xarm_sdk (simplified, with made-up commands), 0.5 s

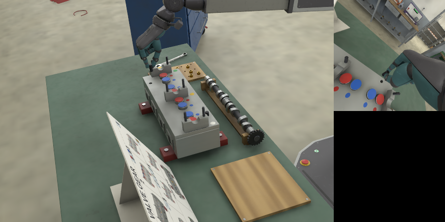R 889 -117 182, -1 0 -100, 100 0 -1, 0, tips 15 41 121, 16 62 122, 7 33 71, -8 29 64, -17 31 57. Base. Camera 1156 1193 850, -19 -82 -55, -95 29 -12
arm.set_servo_cartesian([888.8, -117.4, 181.5, -179.6, 0.0, 90.1])
arm.set_gripper_position(0)
arm.move_thumb(15.4, 41.3, 121.3)
arm.move_index(15.9, 62.4, 122.2)
arm.move_middle(6.6, 32.7, 70.6)
arm.move_ring(-7.6, 28.6, 64.4)
arm.move_little(-16.8, 31.3, 56.7)
base.move(0.0, 0.0, 0.0)

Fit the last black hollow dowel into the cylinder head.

arm.set_servo_cartesian([899.4, -144.2, 136.4, -179.9, 0.3, 90.0])
arm.move_thumb(16.5, 52.7, 116.4)
arm.move_index(17.7, 50.5, 119.3)
arm.move_middle(6.6, 32.3, 71.1)
arm.move_ring(-7.9, 28.8, 64.0)
arm.move_little(-16.3, 31.5, 58.1)
